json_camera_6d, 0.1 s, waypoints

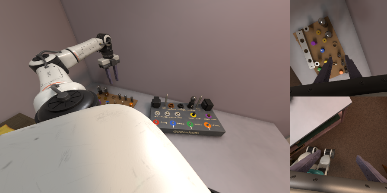R 352 311 9, 0 77 64, 47 57 -68, 128. L -225 -115 702, 1 77 64, 58 -53 62, 44. Base. Head 62 40. Camera 1336, 0 -77 -64
{"right": {"position": [0.352, 0.311, 0.009], "rotation": [0.883, -0.302, 0.360, 0.470, 0.567, -0.677], "gripper": 0.128}, "left": {"position": [-0.225, -0.115, 0.702], "rotation": [-0.817, -0.366, 0.446, 0.577, -0.527, 0.624], "gripper": 0.044}, "base": [0.000, 0.000, 0.000], "head": [1.082, 0.697]}

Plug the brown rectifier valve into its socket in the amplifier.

{"right": {"position": [0.352, 0.311, 0.008], "rotation": [0.883, -0.302, 0.360, 0.470, 0.567, -0.677], "gripper": 0.128}, "left": {"position": [-0.251, -0.118, 0.703], "rotation": [-0.822, -0.365, 0.438, 0.570, -0.528, 0.629], "gripper": 0.044}, "base": [0.000, 0.000, 0.000], "head": [1.078, 0.698]}
